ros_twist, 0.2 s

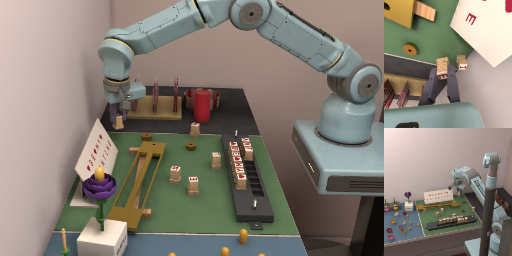R 720 84 76, 9 -12 -99, 83 55 1, 18. Camera 559 1169 540, -4 -91 -41, -100 2 4

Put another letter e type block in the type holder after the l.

twist: {linear: {x: -0.167, y: 0.074, z: 0.060}, angular: {x: 0.01, y: -0.01, z: 1.36}}
gripper: {position: 0.008}
